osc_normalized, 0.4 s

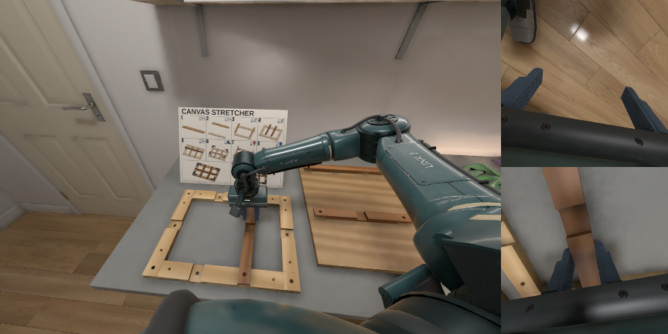R 430 -147 857, -3 -7 -100, 42 90 -8, 29. L 21 369 402, 1 -1 -100, -1 100 -1, 110. Base. Head -20 39. Camera 109 -29 1343, 73 -27 -63, -34 -94 0

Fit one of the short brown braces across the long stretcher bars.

[0.001, 0.005, -0.030, 0.012, -0.005, 0.000, 0.99, 0.000, 0.000, 0.000, 0.000, 0.000, 0.000, -1.00, 0.000, 0.000, 0.000, 0.000, 0.000]
